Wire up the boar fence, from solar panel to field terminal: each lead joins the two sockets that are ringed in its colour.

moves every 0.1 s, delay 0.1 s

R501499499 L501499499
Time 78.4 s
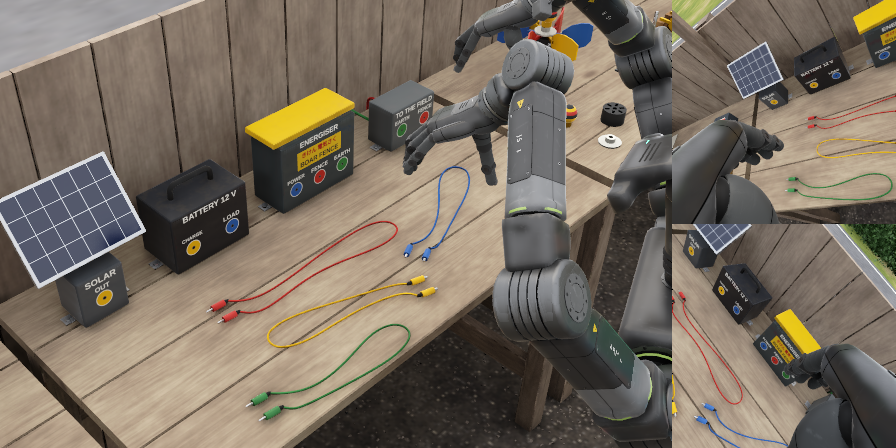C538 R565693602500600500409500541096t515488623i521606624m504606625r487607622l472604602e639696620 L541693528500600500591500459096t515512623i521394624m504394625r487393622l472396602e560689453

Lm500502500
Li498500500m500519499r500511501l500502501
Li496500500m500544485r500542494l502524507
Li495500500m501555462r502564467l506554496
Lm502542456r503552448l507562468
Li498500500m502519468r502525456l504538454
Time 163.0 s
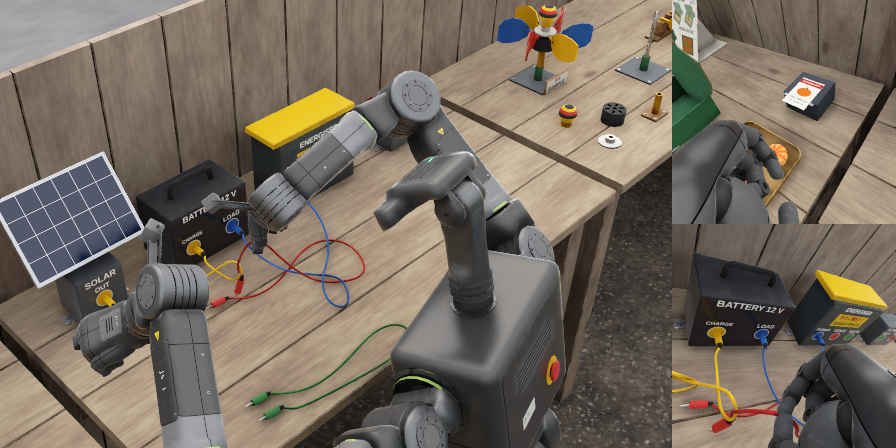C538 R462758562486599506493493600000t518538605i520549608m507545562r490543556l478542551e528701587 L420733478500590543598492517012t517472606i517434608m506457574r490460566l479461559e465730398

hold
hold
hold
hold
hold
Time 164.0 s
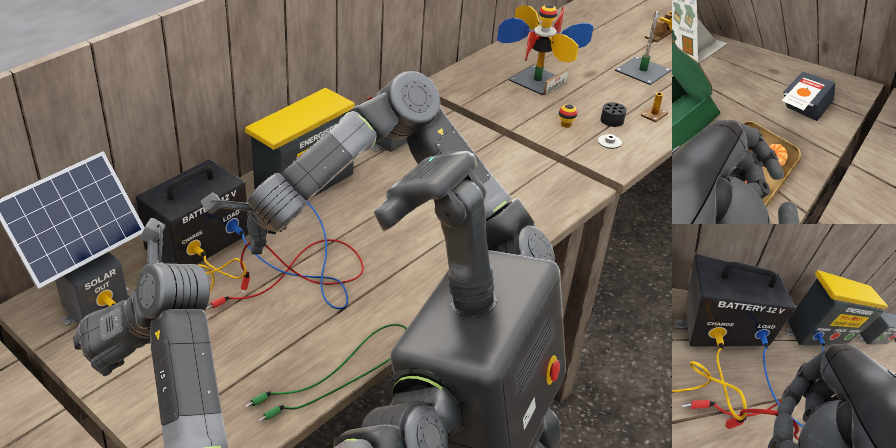C538 R462758562486599506493493600000t518539605i520549608m507545562r490543556l478542551e528701587 L420733478500590543598492517012t517472606i517434608m506457574r490460566l479461559e465730398

R498505515500507500500
R496509523500514500500
R495511527500520501500
R495514528501523500500
R496518526501523500500
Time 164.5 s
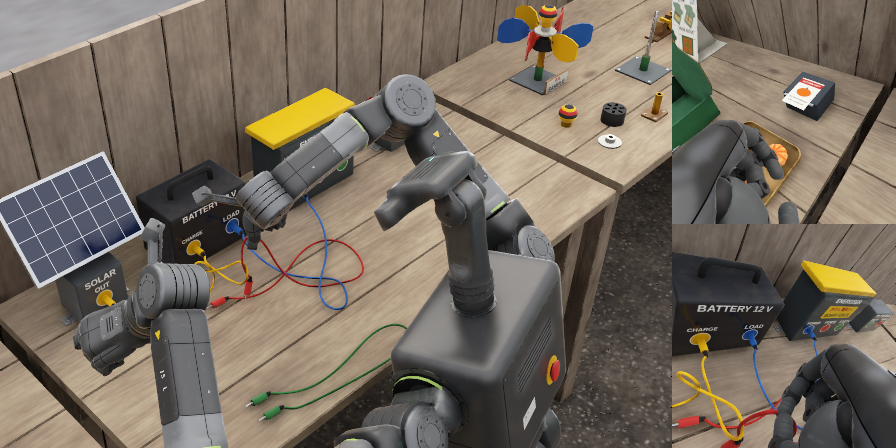C538 R460761570486599508509493599000t518539605i520549608m507545562r490543556l478542551e526704588 L420733478500590543598492517012t517472606i517434608m506457574r490460566l479461559e465730398

R498522522501521500500
R500524517500517501500e489513500
R502520511500510500500
R503514505
R506508499500502500500
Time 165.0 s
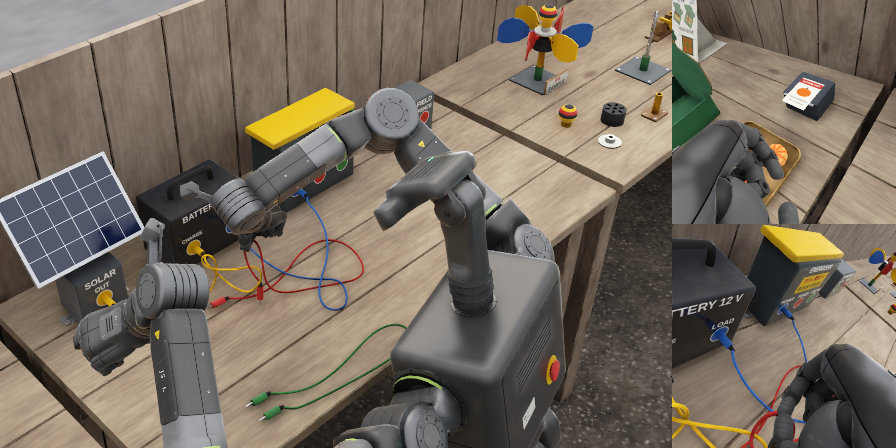C538 R459772580490599512539493592000t518539605i520549608m507545562r490543556l478542551e520710588 L420733478500590543598492517012t517472606i517434608m506457574r490460566l479461559e465730398

R510504493500503501500
R515504488500505500500
R520505484500507500500
R522507482500510500500e499494491
R522507482500511500500e499490486
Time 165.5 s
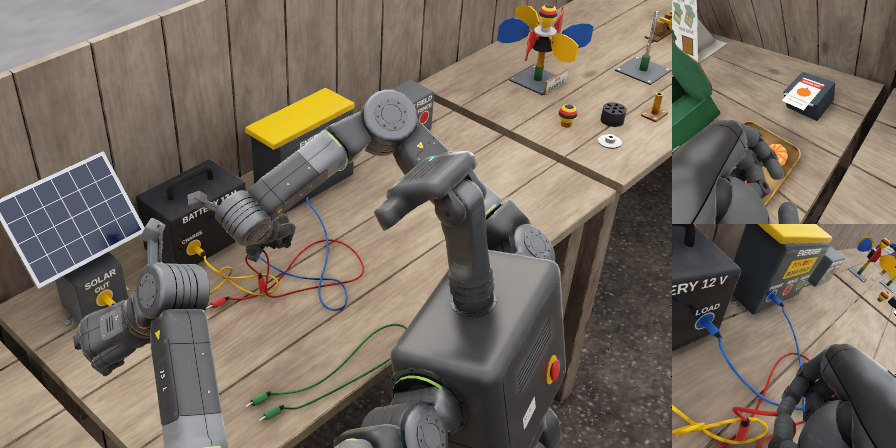C538 R464775576491599513546493589000t518539605i520549607m507545562r490543556l478542551e520710588 L420733478500590543598492517012t517472606i517434608m506457574r490460566l479461559e465730398

R521508483500510500500e499491487
R520508484499508500500e498496491
R517507487e499499496
R513504490
R507501495
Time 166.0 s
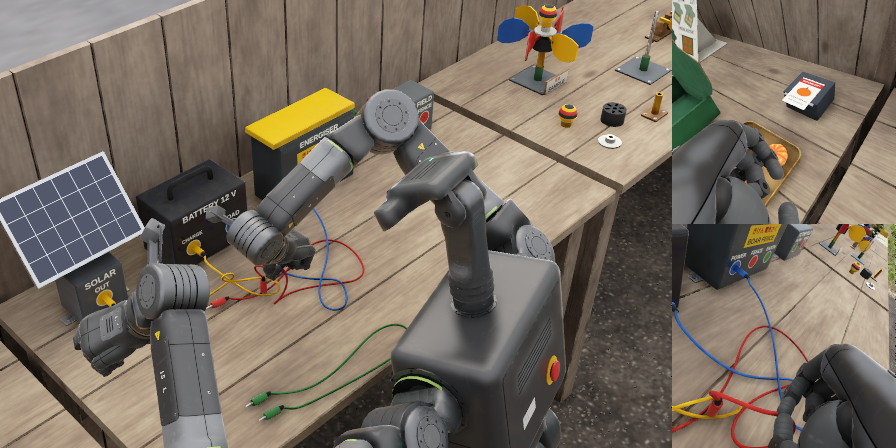C538 R472779568492599514558493581000t518539605i520549607m507545562r490543556l478542551e519707584 L420733478500590543598492517012t517472606i517434608m506457574r490460566l479461559e465730398

hold
hold
hold
hold
hold
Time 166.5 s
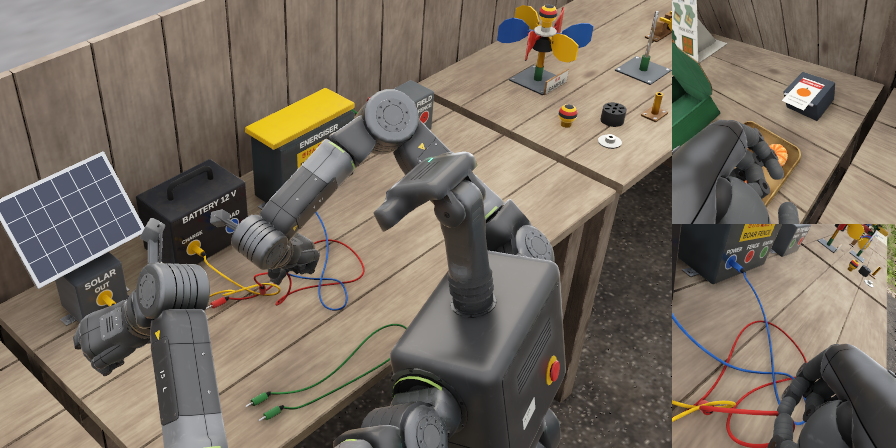C538 R474780566492599514558493581000t518539605i520549607m507545562r490543556l478542551e520707584 L420733478500590543598492517012t517472606i517434608m506457574r490460566l479461559e465730398

hold
hold
hold
hold
hold
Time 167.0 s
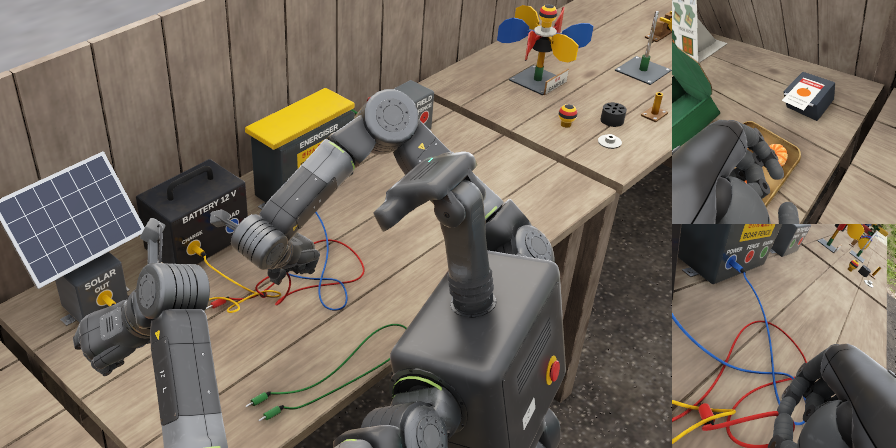C538 R474780566492599514558493581000t518539605i520549607m507545562r490543556l478542551e520707584 L420733478500590543598492517012t517472606i517434608m506457574r490460566l479461559e465730398

hold
R499504496501499500500
R496509491501498501500
R493515484502496503500
R491518481502494504500
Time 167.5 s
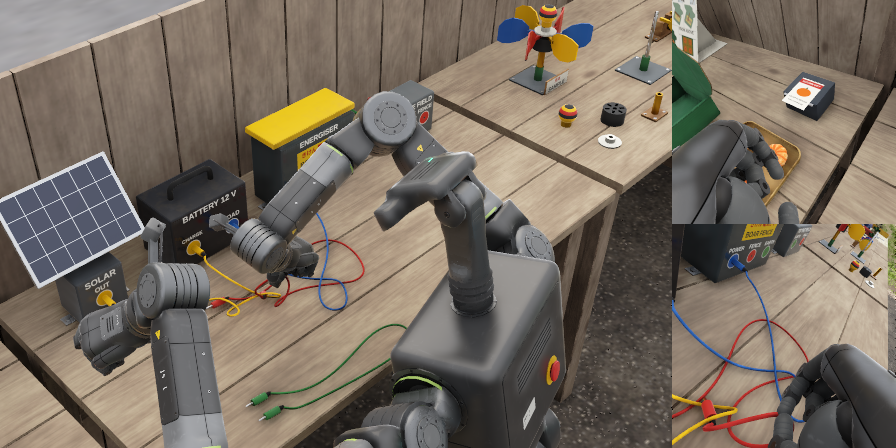C538 R474782565492599514557493582000t518539605i520549607m507545562r490543556l478542551e518708582 L420733478500590543598492517012t517472606i517434608m506457574r490460566l479461559e465730398

R491520479503493504500e483515487
R490520479503492505500e482520490
R491519479503491506500e483523494
R492519478503491506500e483525493
R494518477502491506500e484525492
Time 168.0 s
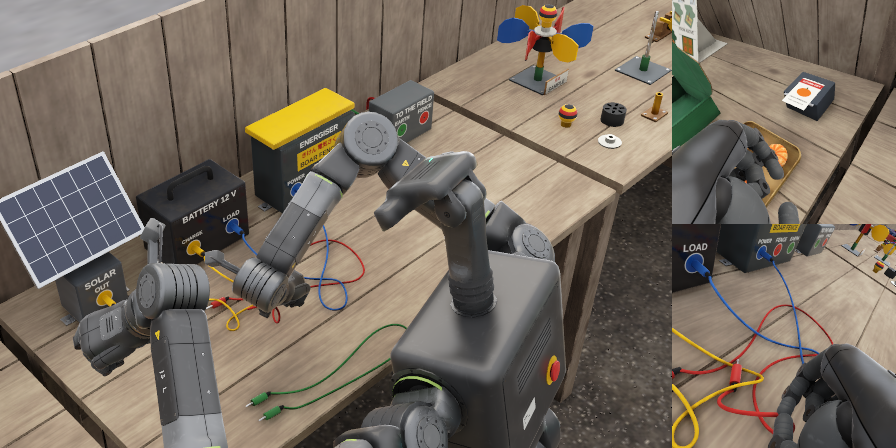C538 R468791555483597518547492588000t518539605i520549607m507545562r490543556l478542551e510715577 L420733478500590543598492517012t517472606i517434608m506457574r490460566l479461559e465730398

R495518475502491506500e484525489
R499515473502491506500e486525490
R504512473502492506500e487523487
R511509474501494505500e489522489
R517506476501495504500e491521492
